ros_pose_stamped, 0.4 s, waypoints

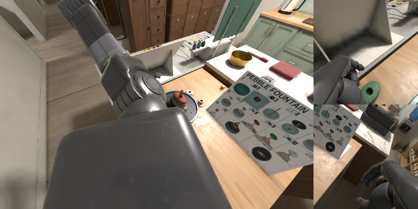R 348 -299 304, -4 13 -99, 94 33 0, 30, tips 15 24 124, 24 69 125, 6 70 125, -10 40 66, -22 40 60. L 138 555 53, 47 -5 -88, -11 -99 0, 67, tips 16 10 123, 15 -102 125, 6 -43 74, -10 -41 66, -21 -39 59. Base. Head 75 56. Camera 7 68 604, 15 53 -83, 96 -26 0
right_pose: {position: {x: 0.3485, y: -0.2993, z: 0.3036}, orientation: {x: -0.576, y: -0.815, z: -0.042, w: 0.057}}
right_gripper: {position: 0.0303}
right_thumb: {thumb_x: 0.0151, thumb_y: 0.0241, thumb_z: 0.1242}
right_index: {index_x: 0.0237, index_y: 0.0692, index_z: 0.1253}
right_middle: {middle_x: 0.0062, middle_y: 0.0695, middle_z: 0.1254}
right_ring: {ring_x: -0.0098, ring_y: 0.0404, ring_z: 0.0657}
right_little: {little_x: -0.0216, little_y: 0.0396, little_z: 0.0595}
left_pose: {position: {x: 0.1385, y: 0.5553, z: 0.0534}, orientation: {x: 0.969, y: -0.056, z: 0.242, w: 0.014}}
left_gripper: {position: 0.0674}
left_thumb: {thumb_x: 0.0157, thumb_y: 0.0099, thumb_z: 0.1234}
left_index: {index_x: 0.0154, index_y: -0.1017, index_z: 0.1250}
left_middle: {middle_x: 0.0061, middle_y: -0.0434, middle_z: 0.0738}
left_ring: {ring_x: -0.0098, ring_y: -0.0406, ring_z: 0.0655}
left_little: {little_x: -0.0212, little_y: -0.0388, little_z: 0.0593}
base: {forward: 0.0000, left: 0.0000, turn_left: 0.000}
head: {pan: 1.305, tilt: 0.983}

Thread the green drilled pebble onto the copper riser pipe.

right_pose: {position: {x: 0.3486, y: -0.2989, z: 0.3036}, orientation: {x: -0.576, y: -0.815, z: -0.042, w: 0.057}}
right_gripper: {position: 0.0310}
right_thumb: {thumb_x: 0.0150, thumb_y: 0.0235, thumb_z: 0.1239}
right_index: {index_x: 0.0237, index_y: 0.0689, index_z: 0.1253}
right_ring: {ring_x: -0.0098, ring_y: 0.0404, ring_z: 0.0655}
right_little: {little_x: -0.0216, little_y: 0.0397, little_z: 0.0593}
left_pose: {position: {x: 0.1378, y: 0.5557, z: 0.0145}, orientation: {x: 0.968, y: -0.056, z: 0.242, w: 0.014}}
left_gripper: {position: 0.0665}
left_thumb: {thumb_x: 0.0156, thumb_y: 0.0103, thumb_z: 0.1243}
left_index: {index_x: 0.0154, index_y: -0.1043, index_z: 0.1240}
left_middle: {middle_x: 0.0061, middle_y: -0.0434, middle_z: 0.0739}
left_ring: {ring_x: -0.0098, ring_y: -0.0407, ring_z: 0.0655}
left_little: {little_x: -0.0215, little_y: -0.0388, little_z: 0.0586}
base: {forward: -0.0002, left: -0.0001, turn_left: 0.000}
